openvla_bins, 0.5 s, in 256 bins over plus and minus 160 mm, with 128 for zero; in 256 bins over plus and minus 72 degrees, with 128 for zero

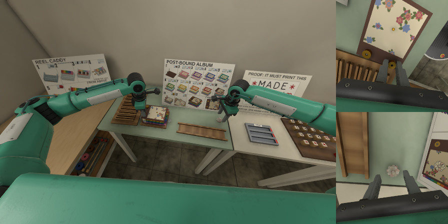R 326 26 679, 0 63 78, -9 -77 63, 52. L -140 5 655, 0 64 77, 8 77 -64, 18. Camera 1391, 0 -64 -77

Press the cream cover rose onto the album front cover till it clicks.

128 128 128 128 128 128 120 128 128 128 128 168 176 30
